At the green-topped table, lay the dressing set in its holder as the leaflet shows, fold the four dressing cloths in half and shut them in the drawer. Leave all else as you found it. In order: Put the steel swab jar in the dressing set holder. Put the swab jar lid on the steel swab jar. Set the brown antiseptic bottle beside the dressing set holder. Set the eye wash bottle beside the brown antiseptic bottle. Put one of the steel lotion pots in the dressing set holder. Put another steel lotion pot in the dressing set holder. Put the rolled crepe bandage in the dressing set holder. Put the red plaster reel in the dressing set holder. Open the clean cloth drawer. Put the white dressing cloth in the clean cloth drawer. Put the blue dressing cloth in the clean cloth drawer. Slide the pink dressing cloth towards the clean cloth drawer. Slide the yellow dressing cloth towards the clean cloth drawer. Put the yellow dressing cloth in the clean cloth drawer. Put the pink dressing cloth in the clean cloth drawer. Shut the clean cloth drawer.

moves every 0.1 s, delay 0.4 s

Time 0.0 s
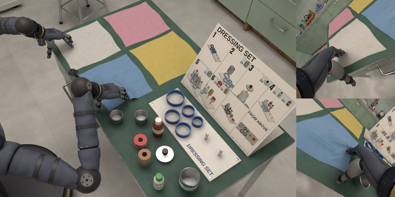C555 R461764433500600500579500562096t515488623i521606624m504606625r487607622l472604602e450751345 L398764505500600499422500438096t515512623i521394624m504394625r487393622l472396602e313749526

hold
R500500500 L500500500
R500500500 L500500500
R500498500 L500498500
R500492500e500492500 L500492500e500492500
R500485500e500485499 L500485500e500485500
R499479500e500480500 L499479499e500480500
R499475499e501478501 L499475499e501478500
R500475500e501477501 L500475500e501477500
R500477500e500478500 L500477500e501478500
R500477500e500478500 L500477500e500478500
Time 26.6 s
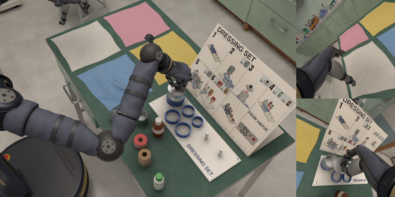C555 R528729431500600500597500525013t515531624i524558624m506561625r490543556l478542551e471713358 L419729522500600499422500438096t515512623i521394624m504394625r487393622l472396602e335713543

R500505503
hold
hold
hold
hold
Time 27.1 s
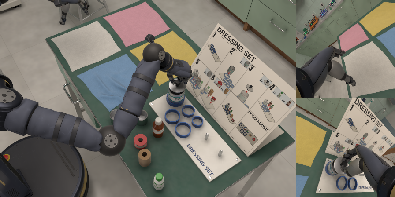C555 R529736438500600500595500531013t515531624i524558624m506561625r490543556l478542551e472715362 L419729522500600499422500438096t515512623i521394624m504394625r487393622l472396602e335713543

R500501500
R500502500
R500504499
R500506499
R500507500
R499507500
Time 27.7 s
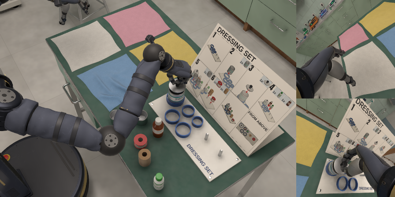C555 R529736438500600500595500531013t515531624i524558624m506561625r490543556l478542551e472715362 L419729522500600499422500438096t515512623i521394624m504394625r487393622l472396602e335713543

R499506500
R500503500
R500501500
hold
hold
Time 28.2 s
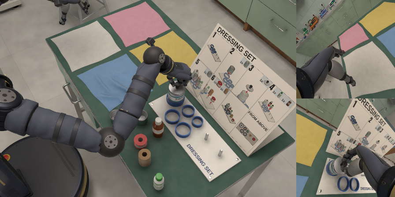C555 R529740438500600500595500531013t515531624i524558624m506561625r490543556l478542551e471717362 L419729522500600499422500438096t515512623i521394624m504394625r487393622l472396602e335713543

hold
Rt501507498i499497499m500495498
Rt500501500i500499500m500499500
Rt500499500i500502500m500502500
Rt500498500i500503500m500503500
Rt500497500i500504500m500504500
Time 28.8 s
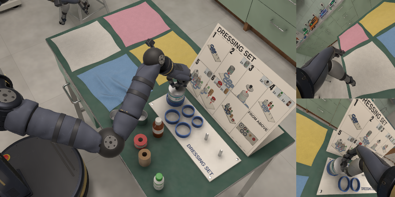C555 R529741438500600500595500531013t515531624i524557624m506561625r490543556l478542551e471717361 L419729522500600499422500438096t515512623i521394624m504394625r487393622l472396602e335713543

Rt500492500i500510501m500509500r500499502l500499501
Rt500487500i500515501m500514500r501497503l501497503
Rt500490500i500514500r500498506l501498505
Ri500509500m500506500r500499504
Rr500500503
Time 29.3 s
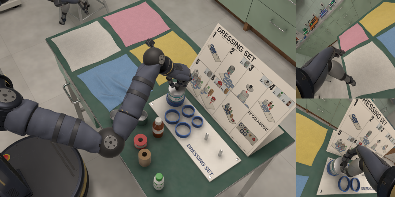C555 R529741438500600500595500531019t515528624i524561624m506564626r490543556l478542551e471717361 L419729522500600499422500438096t515512623i521394624m504394625r487393622l472396602e335713543

Rr500500502l500501503
Rr500500502
Rr500500502l500500502
Rr500500502l500500501
Rr500500502
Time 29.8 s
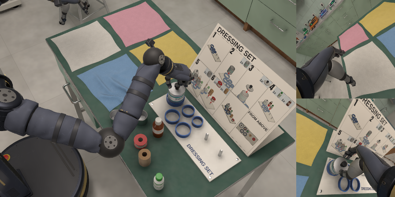C555 R529741438500600500595500531046t515516624i524577625m506577626r490540562l478539556e471717361 L419729522500600499422500438096t515512623i521394624m504394625r487393622l472396602e335713543

Rr500500502l501500501
hold
R500498500
R500493499l500499501
R499486498
R498479497e502494501
R494478491500501500500e501494496
R490482482500502500500e498495485
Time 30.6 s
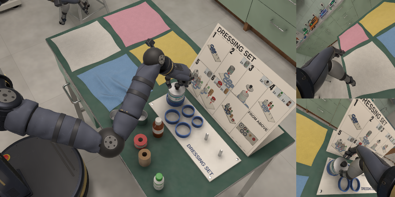C555 R529741438500600500595500531046t515516624i524577625m506577626r490540566l479540559e471717361 L419729522500600499422500438096t515512623i521394624m504394625r487393622l472396602e335713543

R486489472500502500500e494497473
R483495463500503500500
R480499459500504501500
R479500458500504501500
R479501458500504500500
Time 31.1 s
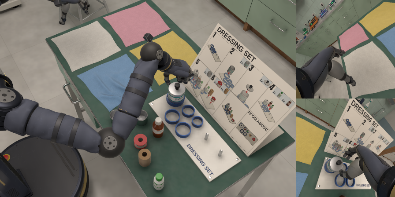C555 R527731434500600500596500530046t515516624i524577625m506577626r490540566l479539560e471714359 L419729522500600499422500438096t515512623i521394624m504394625r487393622l472396602e335713543

R480502459500504500500
R483505465500503501500
R487509473500502501500
R492514482500502501500
R496518491
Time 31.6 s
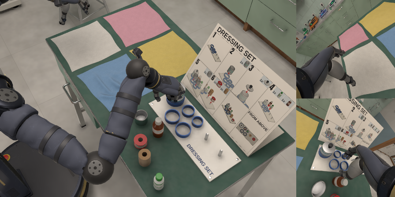C555 R517730412501600500597499523046t515516624i524577625m506577626r490540566l479539560e464710336 L419729522500600499422500438096t515512623i521394624m504394625r487393622l472396602e335713543

R498521496500501500500
R499521497500501500500
R499517498
R499511499
R500506500
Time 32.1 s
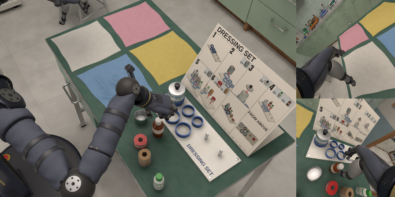C555 R510736399500600500598500519046t515516624i524577625m506577626r490540566l479539560e454701321 L419729522500600499422500438096t515512623i521394624m504394625r487393622l472396602e335713543

hold
hold
hold
Rt500508500i499492500m500491499
Rt500512500i499488500m500487499
